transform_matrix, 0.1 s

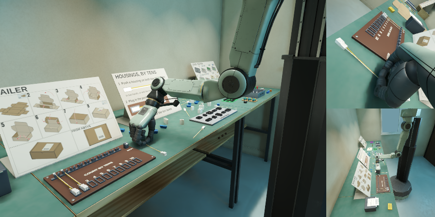R 447 -190 776, 1 1 -100, 73 69 2, 0, tips 23 49 128, 25 64 129, 8 52 87, -13 48 77. Base. Camera 427 632 1157, -7 -96 -26, -100 8 -2
matrix: -0.687 0.727 0.015 0.447 0.727 0.687 0.012 -0.190 -0.001 0.019 -1.000 0.776; gripper: 0.000; thumb: 0.023 0.049 0.128; index: 0.025 0.064 0.129; middle: 0.008 0.052 0.087; ring: -0.013 0.048 0.077
base: 0.000 0.000 0.000

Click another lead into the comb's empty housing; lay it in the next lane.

matrix: -0.688 0.726 0.013 0.445 0.726 0.688 0.011 -0.190 -0.001 0.017 -1.000 0.774; thumb: 0.024 0.059 0.123; index: 0.027 0.055 0.125; middle: 0.008 0.052 0.083; ring: -0.013 0.048 0.074
